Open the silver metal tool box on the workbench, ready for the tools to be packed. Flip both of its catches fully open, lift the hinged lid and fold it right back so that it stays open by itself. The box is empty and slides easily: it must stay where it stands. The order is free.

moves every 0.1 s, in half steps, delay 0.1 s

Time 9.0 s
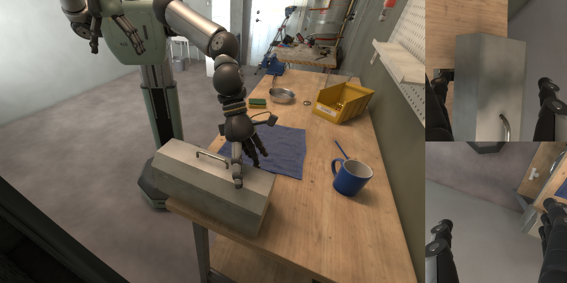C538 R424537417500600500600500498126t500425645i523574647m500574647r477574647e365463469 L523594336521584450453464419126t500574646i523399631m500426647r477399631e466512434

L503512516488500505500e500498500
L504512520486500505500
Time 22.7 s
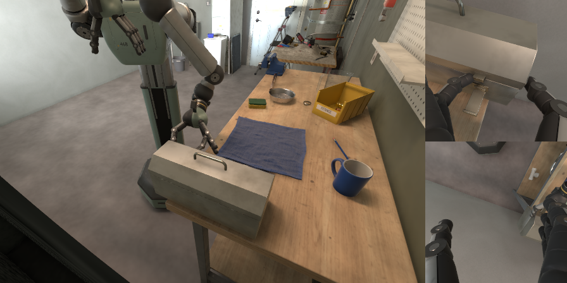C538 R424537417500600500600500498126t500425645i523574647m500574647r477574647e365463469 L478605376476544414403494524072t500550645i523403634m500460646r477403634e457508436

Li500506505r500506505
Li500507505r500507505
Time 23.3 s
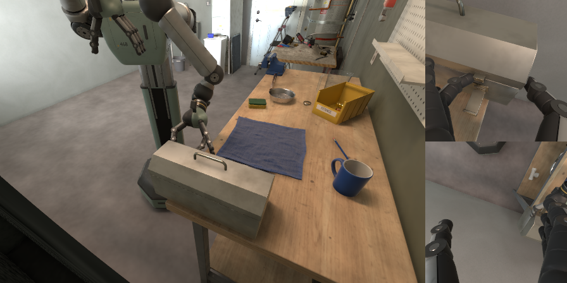C538 R424537417500600500600500498126t500425645i523574647m500574647r477574647e365463469 L478605376476544414403495524071t500549645i523412640m500460646r477412640e456508436

L497470500493500495500e497482505
L496462498492500494500i500505503r500505503
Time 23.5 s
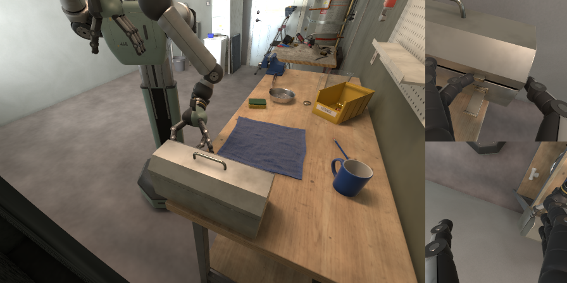C538 R424537417500600500600500498126t500425645i523574647m500574647r477574647e365463469 L477602376477543413403497524071t500549645i523415642m500460646r477415642e456506437

L492450494491500492500
L491442489489500491500
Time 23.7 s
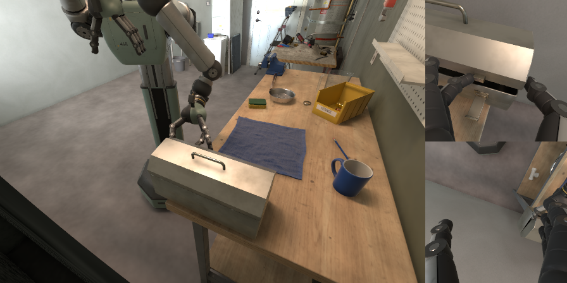C538 R424537417500600500600500498126t500425645i523574647m500574647r477574647e365463469 L477597375478540411403500524071t500549645i523417643m500460646r477417643e453503438

L487436482486502491500
L483436475484504490500e480468517
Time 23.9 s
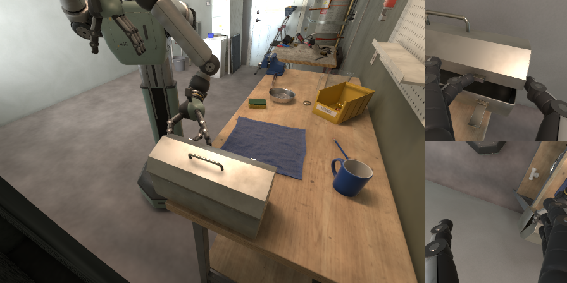C538 R424537417500600500600500498126t500425645i523574647m500574647r477574647e365463469 L476591373479537409403505524071t500549645i523418644m500460646r477418644e450499440

L479438467484506490500
L477440459485508489500
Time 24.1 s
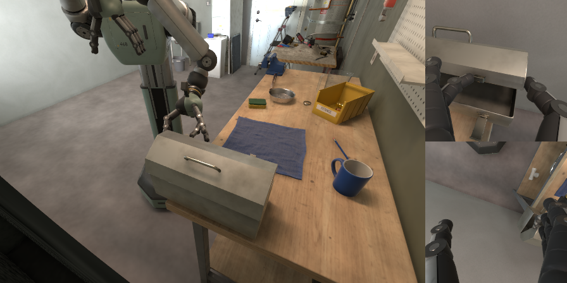C538 R424537417500600500600500498126t500425645i523574647m500574647r477574647e365463469 L473584369479533408404510526071t500549645i523418644m500460646r477418644e448496442

L473444451488508489500
L471454448492508491500e482478516
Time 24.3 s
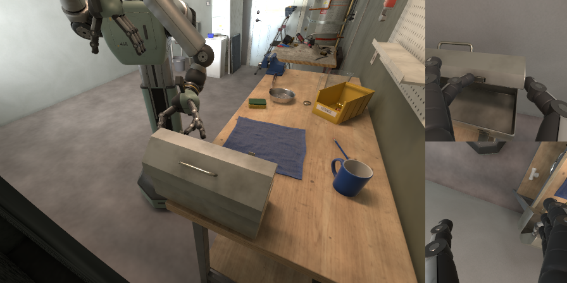C538 R424537417500600500600500498126t500425645i523574647m500574647r477574647e365463469 L471578363477530407405515528071t500549645i523418644m500461646r477418644e444493444

L468460443496510490500e486480515
L470470444504510489500e486488512
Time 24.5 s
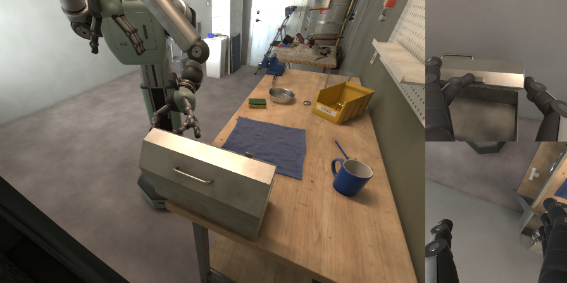C538 R424537417500600500600500498126t500425645i523574647m500574647r477574647e365463469 L467574357474529408407519532070t500549645i523418644m500461646r477418644e443491446

L471480446505508490500e490496506
L474488449506508492500e497504500
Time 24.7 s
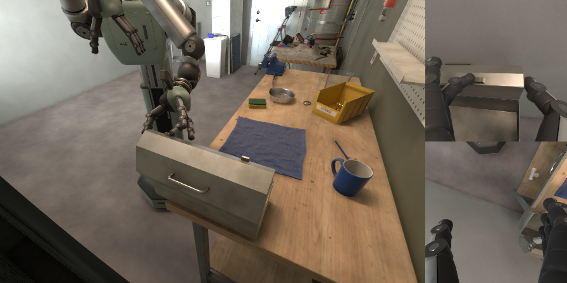C538 R424537417500600500600500498126t500425645i523574647m500574647r477574647e365463469 L464572351472532409409522535070t500549645i523418644m500461646r477418644e441490447

L476494454506508495500e500510494
L479498460506506495500e503512492
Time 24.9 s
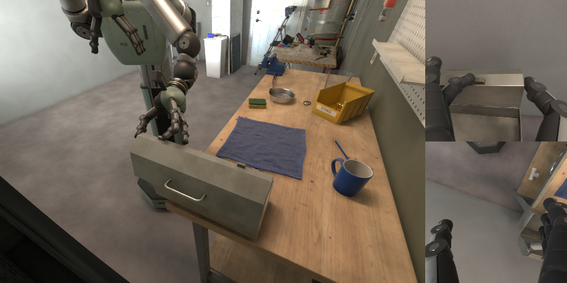C538 R424536417500600500600500498126t500425645i523574647m500574647r477574647e365463469 L461571345470535411411523539070t500549645i523418644m500461646r477418644e441491447

L484500469505506496500
L487502479503504497500
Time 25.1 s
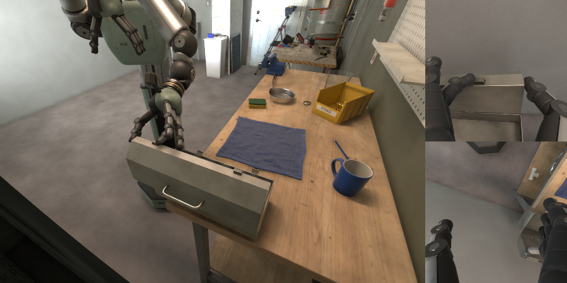C538 R424537417500600500600500498126t500425645i523574647m500574647r477574647e365463469 L459571341469537413412524541069t500548644i523418644m500461646r477418644e442491446

L492502488502502499500
L495502494503502500500
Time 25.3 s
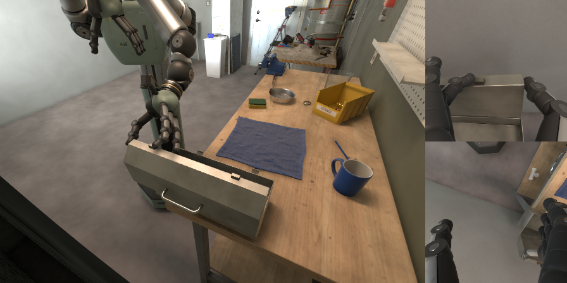C538 R424537417500600500600500498126t500425645i523574647m500574647r477574647e365463469 L458571339469538413413524542069t500548644i523418644m500461646r477418644e441492446

hold
hold
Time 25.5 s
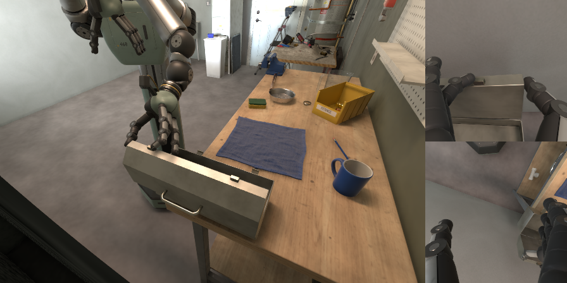C538 R424536417500600500600500498126t500425645i523574647m500574647r477574647e365463469 L458571339469539413413524543069t500548644i523418644m500461646r477418644e442492446

hold
L498502501t500492500m500513498
L497502500t500501500m500501500
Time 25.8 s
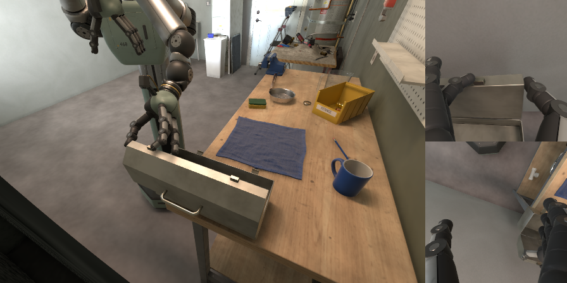C538 R424536417500600500600500498126t500425645i523574647m500574647r477574647e365463469 L458571339469539413413524542070t500548644i523418644m500461646r477418644e441492446

L497500500m500499500
hold
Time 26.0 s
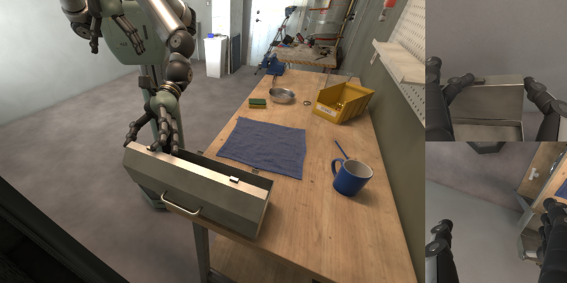C538 R424537417500600500600500498126t500425645i523574647m500574647r477574647e365463469 L458571338468539413413524543073t500550644i523418644m500459646r477418644e442492446

L498498501t500501500m500500499
Lm500499500
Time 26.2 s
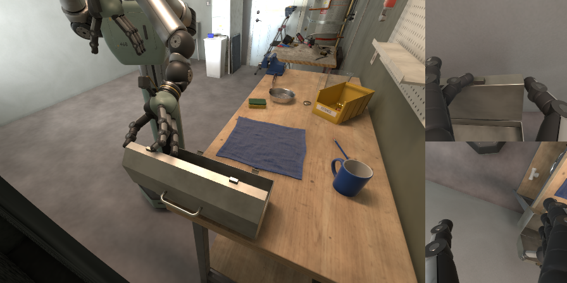C538 R424537417500600500600500498126t500425645i523574647m500574647r477574647e365463469 L458571338468539414413524543074t500550644i523418644m500459646r477418644e442493446

L500494506t500505500i500499499m500496500r500499499
L503486513t500508500i500489493m500488500r500489493
